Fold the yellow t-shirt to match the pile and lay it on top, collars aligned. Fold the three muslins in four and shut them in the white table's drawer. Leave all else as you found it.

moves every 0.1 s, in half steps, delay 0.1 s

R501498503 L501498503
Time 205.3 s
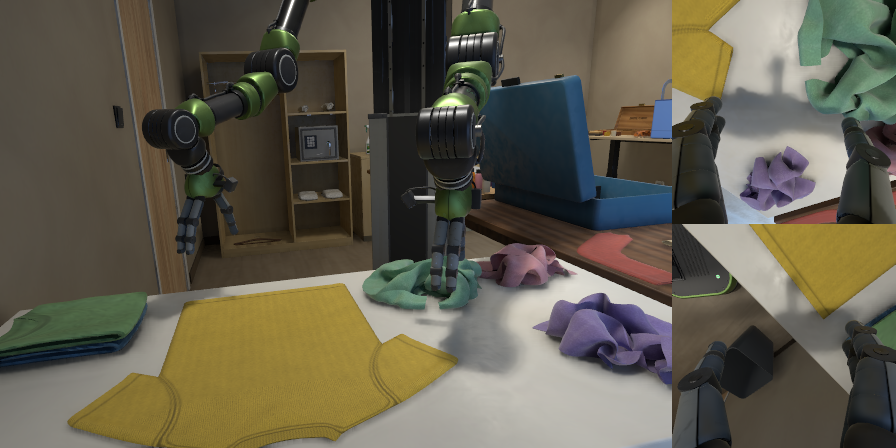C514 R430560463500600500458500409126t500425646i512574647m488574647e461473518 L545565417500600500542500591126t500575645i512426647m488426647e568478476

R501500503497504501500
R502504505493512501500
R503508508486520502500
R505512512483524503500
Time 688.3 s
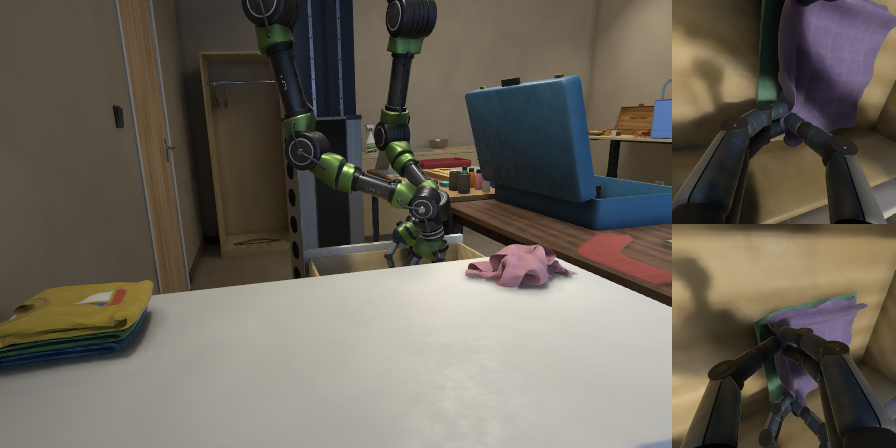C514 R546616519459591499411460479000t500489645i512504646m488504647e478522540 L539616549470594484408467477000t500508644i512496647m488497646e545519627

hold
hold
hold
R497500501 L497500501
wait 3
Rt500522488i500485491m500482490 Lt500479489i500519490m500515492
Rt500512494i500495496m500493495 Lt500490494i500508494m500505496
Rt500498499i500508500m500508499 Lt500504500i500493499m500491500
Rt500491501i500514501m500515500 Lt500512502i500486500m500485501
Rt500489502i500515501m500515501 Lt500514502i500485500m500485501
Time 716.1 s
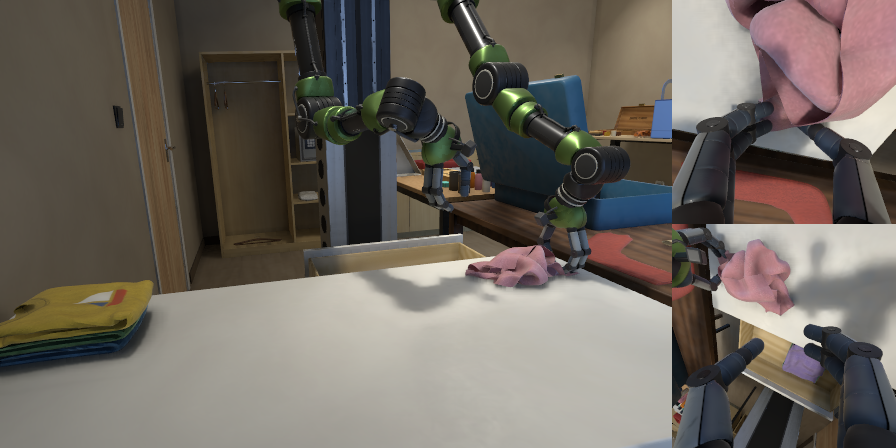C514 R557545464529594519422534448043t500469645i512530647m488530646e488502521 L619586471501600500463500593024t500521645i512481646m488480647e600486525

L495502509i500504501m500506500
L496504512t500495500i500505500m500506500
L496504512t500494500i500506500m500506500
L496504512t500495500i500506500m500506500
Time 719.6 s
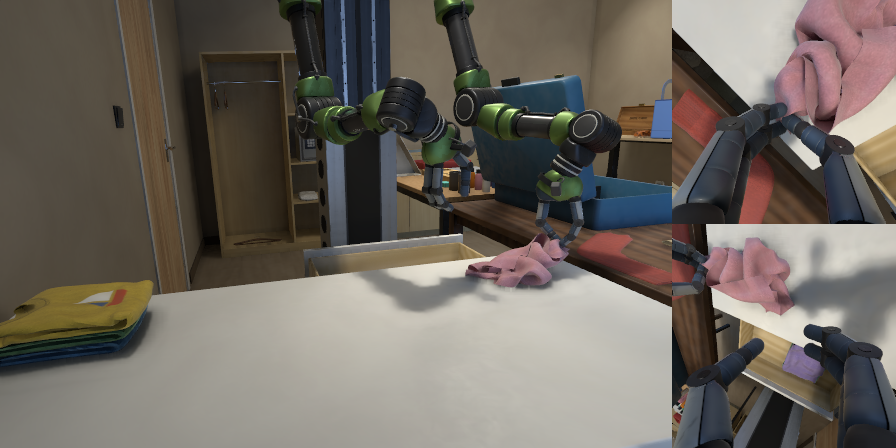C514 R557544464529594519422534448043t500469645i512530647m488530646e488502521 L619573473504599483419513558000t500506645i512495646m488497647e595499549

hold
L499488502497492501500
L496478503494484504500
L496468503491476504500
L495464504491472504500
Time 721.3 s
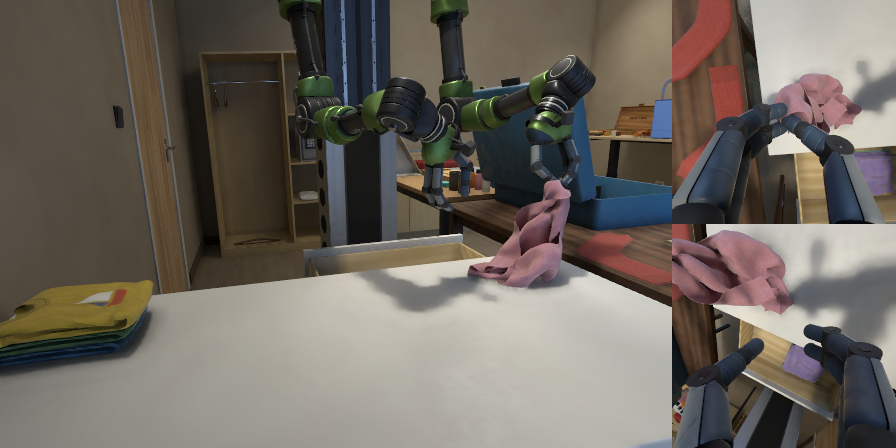C514 R557544464529594519422534448043t500469645i512530647m488530646e488502521 L615539473509592463400508497000t500506644i512495646m488498647e587504568

L491428504488480505500
L491436504489484503500
L494456504492488503500
hold
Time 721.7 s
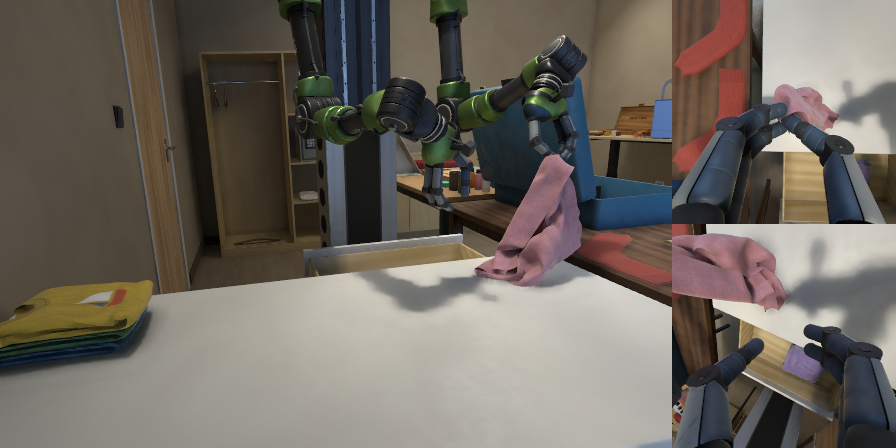C514 R557544464529594519422534448043t500469645i512530647m488530646e488502521 L614526474511590458401505485000t500506644i512495646m488498647e585504571

hold
hold
hold
hold
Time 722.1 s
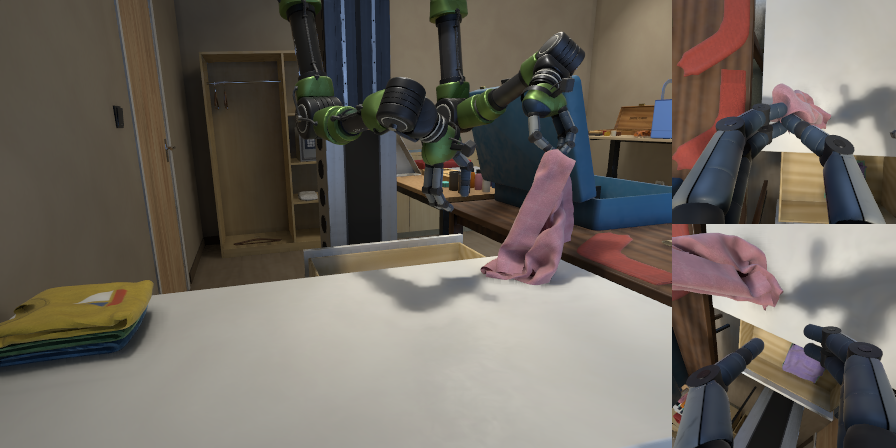C514 R557545464529594519422534448043t500469645i512530647m488530646e488502521 L613525474511590457401504483000t500506644i512495646m488498647e585504571

hold
L496498503
hold
hold
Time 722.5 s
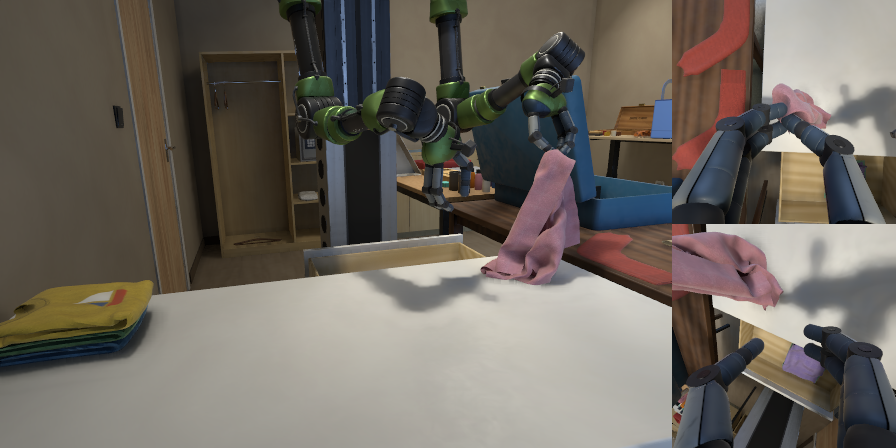C514 R557544464529594519422534448043t500469645i512530647m488530646e488502521 L613525474511590457401504483000t500506644i512495646m488498647e585504571

hold
hold
hold
hold
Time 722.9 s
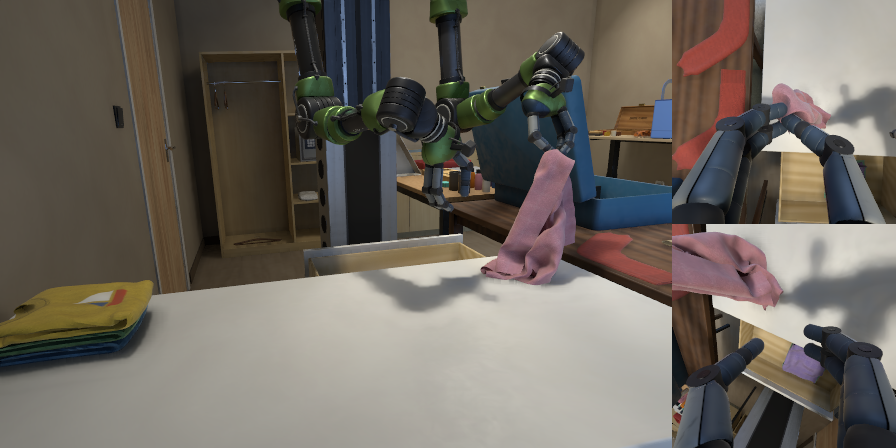C514 R557545464529594519422534448043t500469645i512530647m488530646e488502521 L613525474511590457401504484000t500506644i512495646m488498647e585504571

hold
hold
hold
hold
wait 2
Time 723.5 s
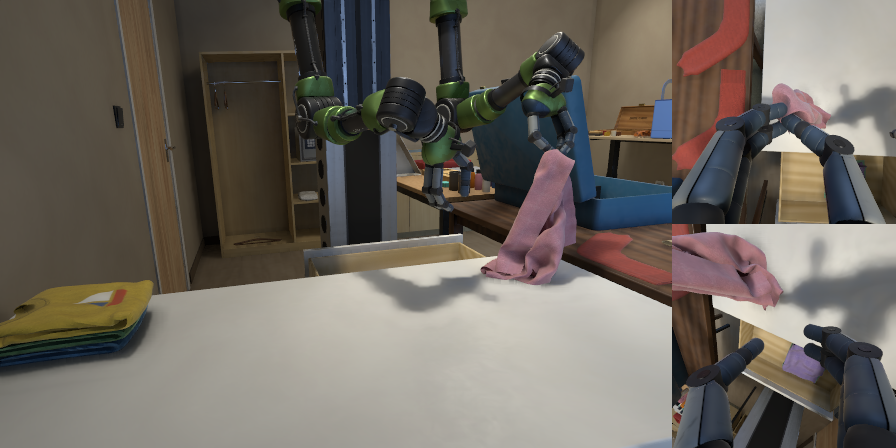C514 R557544464529594519422534448043t500469645i512530647m488530646e488502521 L613525474511590457401504484000t500506644i512495646m488498647e585504571

hold
hold
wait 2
R489504499 L491482500499498502500
R480508499501502498500 L480466499496494503500
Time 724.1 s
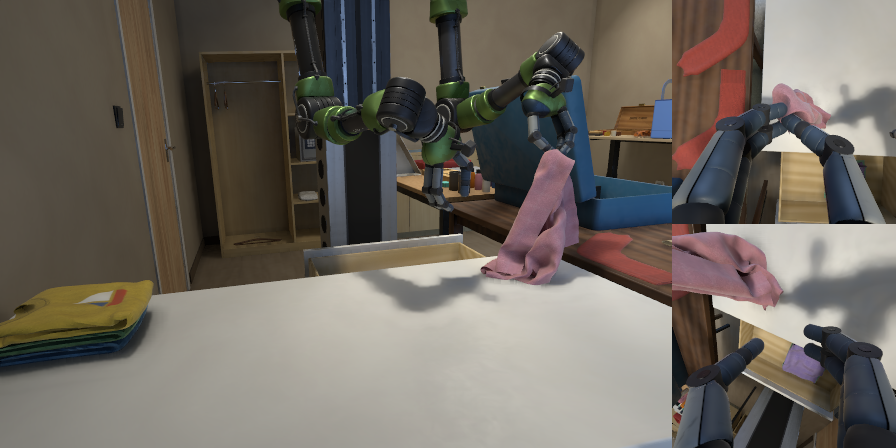C514 R557545464529594519422534448043t500469645i512530647m488530646e488502521 L613525474511590457401504483000t500506644i512495646m488498647e585504571

R472514497 L472450497494492504500
R469516495502504496500 L466446496494490504500
R465516493 L463442493491490504500
R463518493502504496500 L460440491491490504500
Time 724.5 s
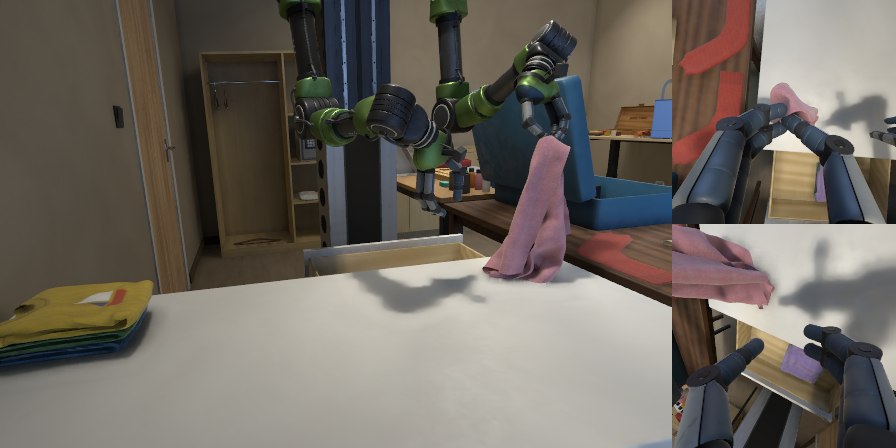C514 R553547463530593519422536449043t500469645i512530647m488530646e486502522 L608516473511589455402502478000t500506644i512495646m488498647e584504571

R463520493504504497500 L457438492491490504500
R463522493505504496500 L454440492491490504500
R464520495504504493500 L453442492491490504500
R463520497505504491500 L451444491491490504500
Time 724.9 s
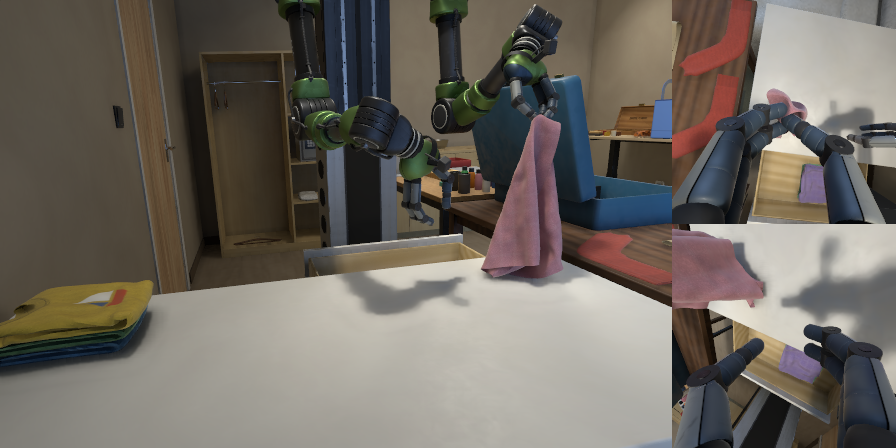C514 R546551461533592521421539452043t500469645i512530647m488530646e484502522 L601506471512586451404498472000t500506644i512495646m488498647e584504571

R465520498505504491500 L451446491491492504500
R465520498504504493500 L451450491491492504500
R470518498504506493500 L454456492494492504500
R473516500503504495500 L459464493494494504500
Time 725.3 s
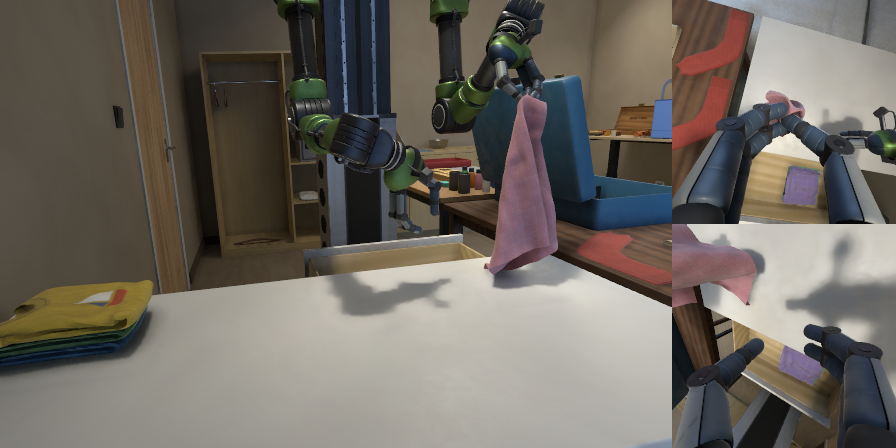C514 R540554461539589522423545455043t500469645i512530647m488530646e482502523 L592496469513584447406494467000t500506644i512495646m488498647e584504569

R484510501502502496500 L473476495
hold
L496496503
R499498502
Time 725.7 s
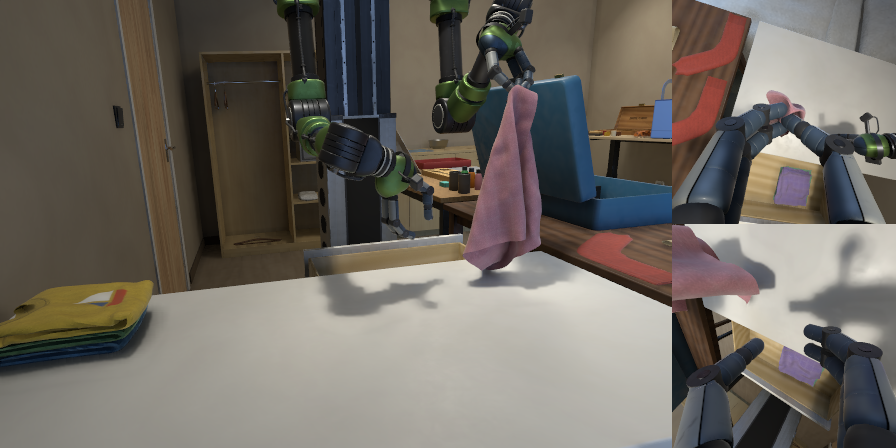C514 R538556460541588523423547457043t500469645i512530647m488530646e481503523 L588493467513583446407492465000t500506644i512495646m488498647e583504568

hold
hold
hold
hold
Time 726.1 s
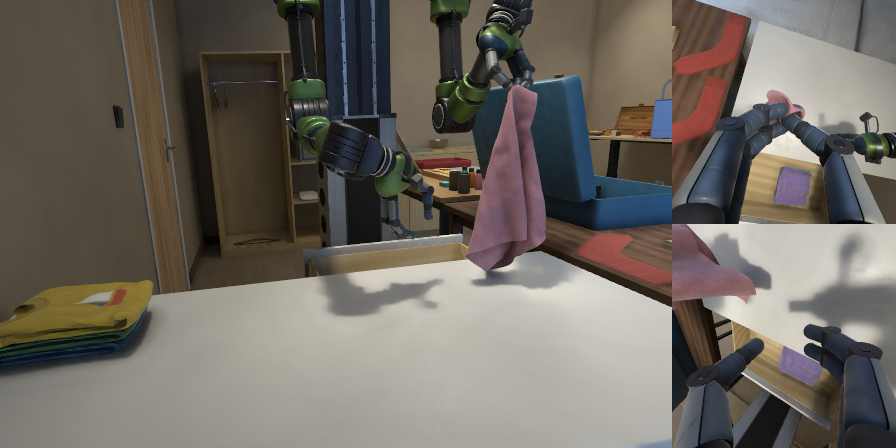C514 R538556460541588523423547457043t500469645i512530647m488530646e481503523 L588493468513583446406492465000t500506644i512495646m488498647e583504568

hold
hold
hold
hold
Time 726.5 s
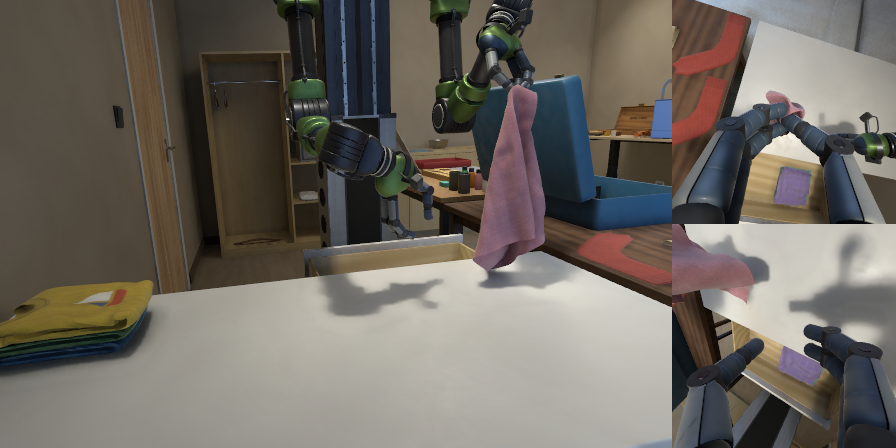C514 R538556460541588523423547457043t500469645i512530647m488530646e481503523 L588493468513583446406492465000t500506644i512495646m488498647e583504568

hold
hold
hold
hold
